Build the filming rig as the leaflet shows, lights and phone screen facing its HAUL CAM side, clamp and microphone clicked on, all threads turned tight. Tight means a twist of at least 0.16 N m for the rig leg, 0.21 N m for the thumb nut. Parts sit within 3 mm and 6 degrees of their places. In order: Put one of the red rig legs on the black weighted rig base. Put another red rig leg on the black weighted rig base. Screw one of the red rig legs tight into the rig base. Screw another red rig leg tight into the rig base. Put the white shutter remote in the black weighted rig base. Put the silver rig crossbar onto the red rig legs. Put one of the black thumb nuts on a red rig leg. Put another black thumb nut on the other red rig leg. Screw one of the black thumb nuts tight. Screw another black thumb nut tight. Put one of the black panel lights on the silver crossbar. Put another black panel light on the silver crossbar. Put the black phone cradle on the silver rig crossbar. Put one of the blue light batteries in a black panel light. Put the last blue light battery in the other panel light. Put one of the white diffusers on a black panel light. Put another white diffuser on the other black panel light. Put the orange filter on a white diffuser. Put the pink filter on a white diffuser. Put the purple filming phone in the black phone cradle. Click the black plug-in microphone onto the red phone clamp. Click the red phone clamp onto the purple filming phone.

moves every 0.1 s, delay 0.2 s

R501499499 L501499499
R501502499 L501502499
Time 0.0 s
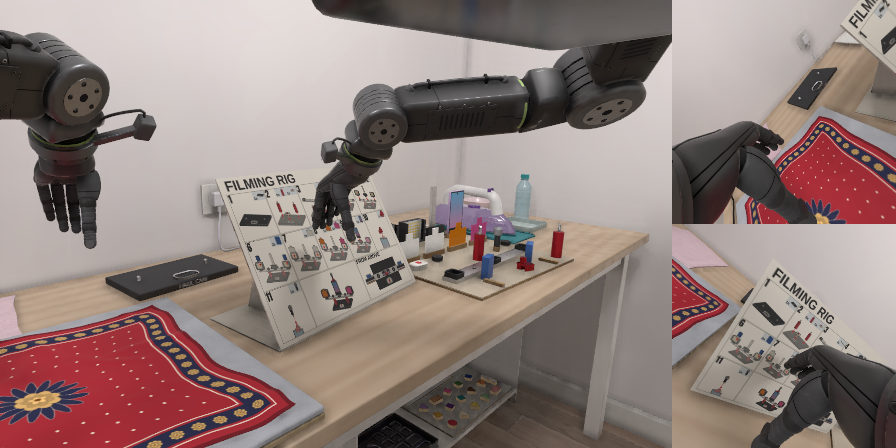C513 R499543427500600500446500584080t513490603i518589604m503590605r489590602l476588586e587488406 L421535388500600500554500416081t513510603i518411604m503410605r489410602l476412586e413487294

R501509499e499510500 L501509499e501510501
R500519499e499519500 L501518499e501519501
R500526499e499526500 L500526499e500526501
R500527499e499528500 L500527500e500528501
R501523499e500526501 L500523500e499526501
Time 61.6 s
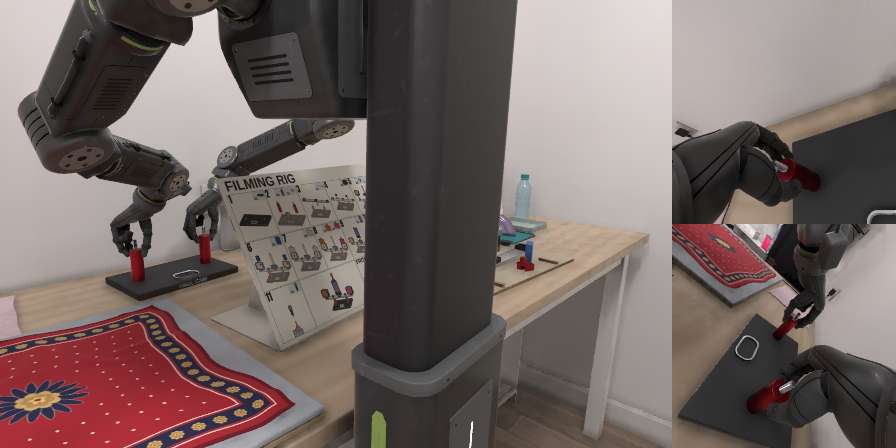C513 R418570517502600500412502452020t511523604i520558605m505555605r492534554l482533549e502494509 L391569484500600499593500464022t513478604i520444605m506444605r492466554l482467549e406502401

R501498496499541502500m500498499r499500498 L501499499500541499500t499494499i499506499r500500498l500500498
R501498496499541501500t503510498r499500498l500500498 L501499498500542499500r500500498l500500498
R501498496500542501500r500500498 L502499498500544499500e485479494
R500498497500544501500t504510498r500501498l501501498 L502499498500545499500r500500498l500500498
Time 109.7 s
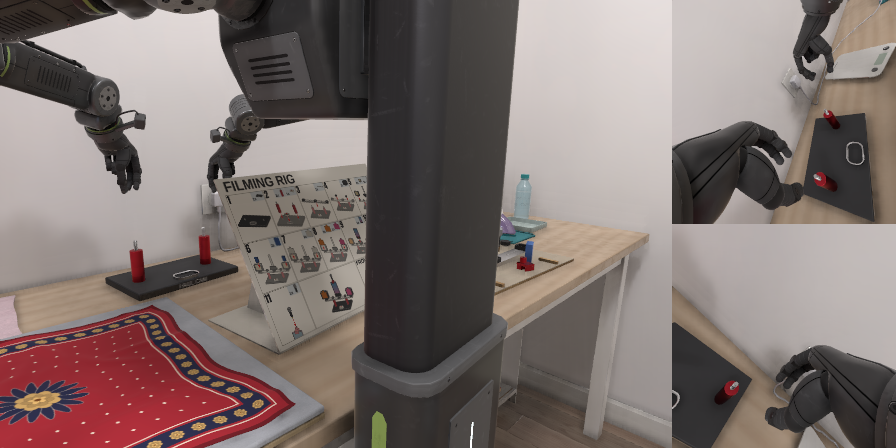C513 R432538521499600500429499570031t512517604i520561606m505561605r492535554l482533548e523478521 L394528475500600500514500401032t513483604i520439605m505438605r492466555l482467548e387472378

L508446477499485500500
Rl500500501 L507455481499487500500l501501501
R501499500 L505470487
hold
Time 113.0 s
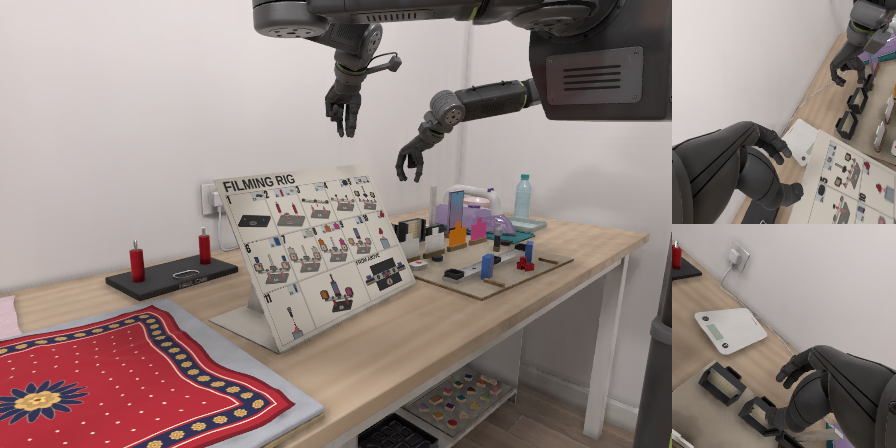C513 R550536547500600500435500576031t512517604i520561606m505561605r492534555l482533550e639477538 L507505494500600500527500404032t513483604i520439605m505438605r492466556l482467550e486463400

hold
hold
hold
L514509498500498500500t500504500i500496500m501496500
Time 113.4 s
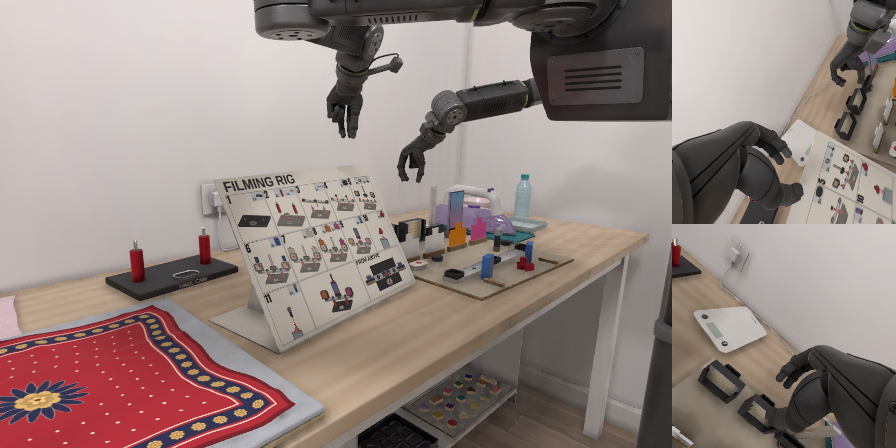C513 R549536547500600500435500576031t512517604i520561606m505561605r492534555l482533550e640477538 L507506494500600500527500404032t513483604i520439605m505438605r492466556l482467550e486463400

L525521496500496500500t500505500i500495500m501495500
L539535494500493500500
L548542494500492500500
L554547493500491500500e508524529
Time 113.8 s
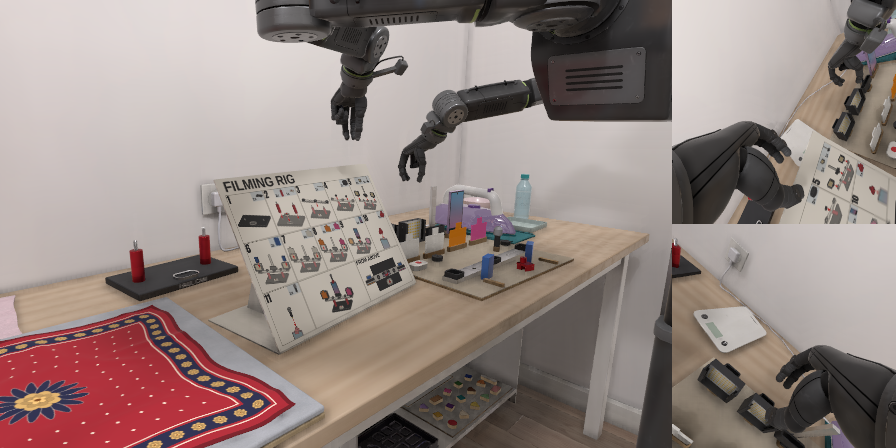C513 R550536547500600500435500576031t512517604i520561606m505561605r492534555l482533550e640477538 L512509493500600500529500404039t513487604i520435605m506434605r492466556l482467550e487466402

L556548493500491500500e511515538
L555550496500490500500e514508546
L553552500500490500500e519505554
L547555509500489500500e526504561
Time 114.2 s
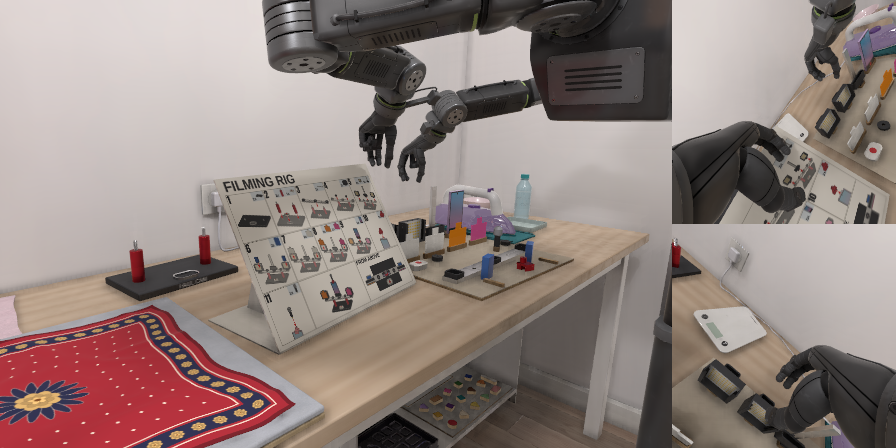C513 R550536547500600500435500576031t512517604i520561606m505561605r492534555l482533550e640477538 L528525491500600500539500408041t513488604i520434605m506433605r492466556l482467550e490472413

L540557518500489500500e534504565
L530557528501489500500e539511560
L523557536501489500500e541522550
L518556541501489500500e544537539
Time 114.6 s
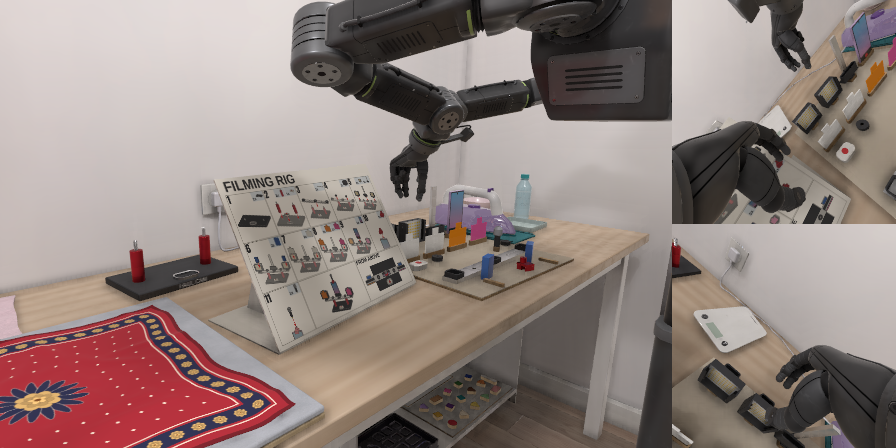C513 R550536547500600500435500576031t512517604i520561606m505561605r492534555l482533550e640477538 L544544495500600499550499413041t513488604i520434605m506433605r492466556l482467550e500474434

L516554541501489500500e545545529
L514547536501490500500
L511537528501492500500
L507523517
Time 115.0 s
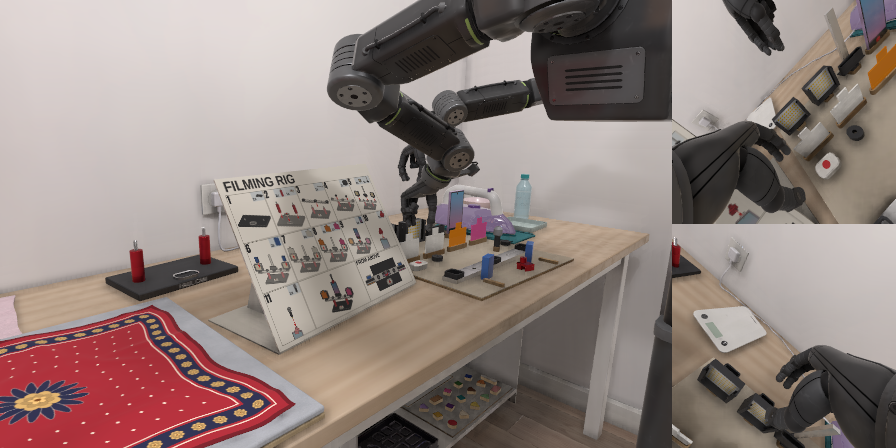C513 R550536547500600500435500576031t512517604i520561606m505561605r492534555l482533550e640477538 L550562508500600499560500420042t513488604i520434605m506433605r492466556l482467550e514486445

hold
hold
hold
hold
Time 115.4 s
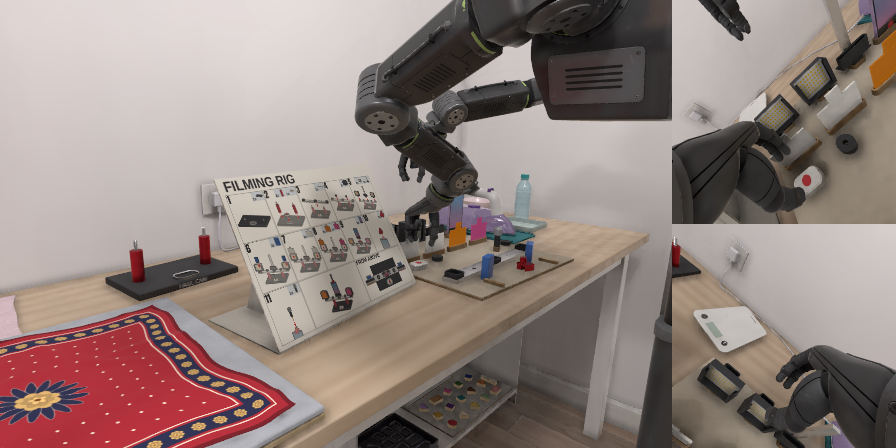C513 R550536547500600500435500576031t512517604i520561606m505561605r492534555l482533550e640477538 L552570514500600500565500424042t513488604i520434605m506433605r492466556l482467550e520491448

hold
hold
hold
L499500499
hold
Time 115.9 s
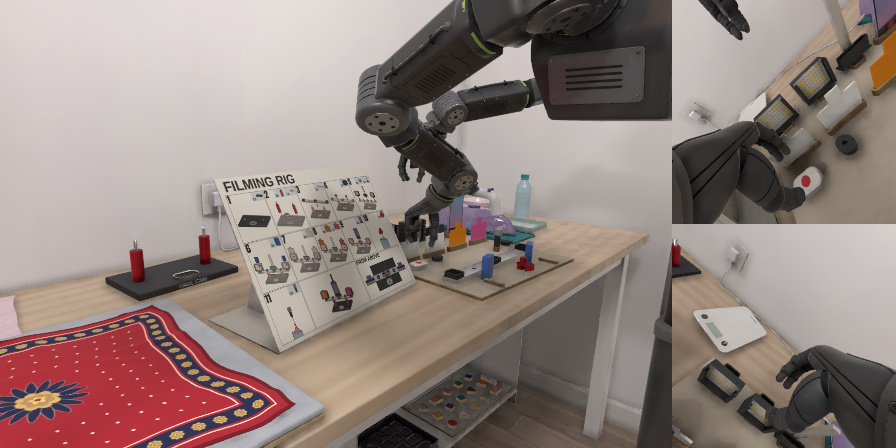C513 R550536547500600500435500576031t512517604i520561606m505561605r492534555l482533550e640477538 L552570515500600500565500424042t513488604i520434605m506433605r492466556l482467550e520491448

hold
L499499499
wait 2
Rt501495500i500505500m500506500 L499514497500499500500
Rt501489500i500511500m500511500 L498528496
Rm500510500 L498538496499499499500
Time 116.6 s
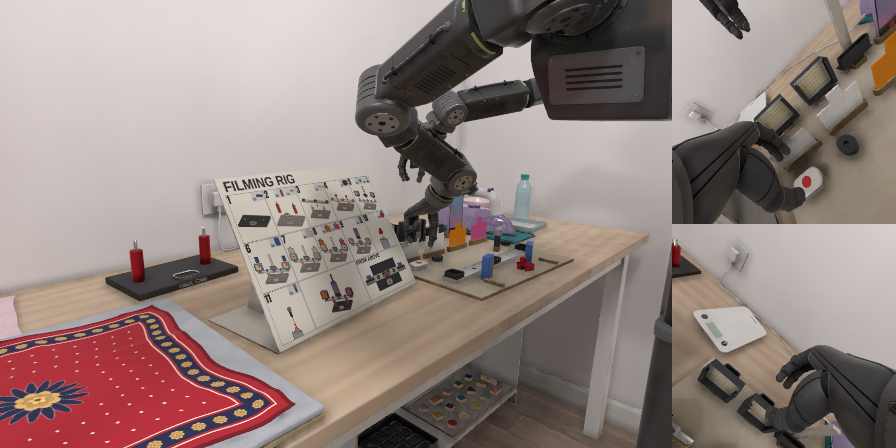C513 R550536547500600500435500576032t512517604i520561606m505561605r492534555l482533550e640477538 L552570515500600500565500424042t513488604i520434605m506433605r492466556l482467550e520492447

L499537497t500497500i500502500m500503500e515527493
L499526498t500491500i500508500m500508500e512522493
L498514499t500498500i499501500m499500500
L498505500501500500500t500494499i499502500m500501499r500500499
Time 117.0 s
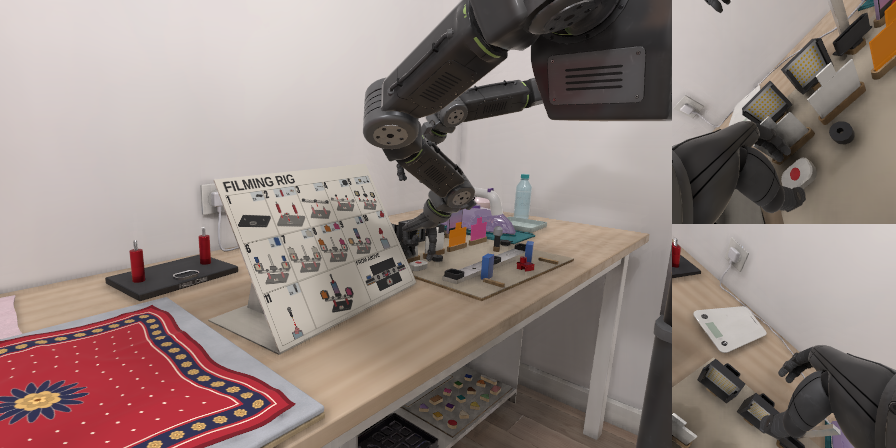C513 R550536547500600500435500576052t513507604i520572606m506572605r492534555l482533550e640477538 L551582514500600499565499424038t513486604i520435605m506436605r492466556l482467550e525500445

L499501500t500490499i499504500m500503499r500500497l500500498
Lt501488498i500506499m500504499l501500498
Li500505499m500504499l501500498
Lt500490498i500505499m500505499r500500498l501500498
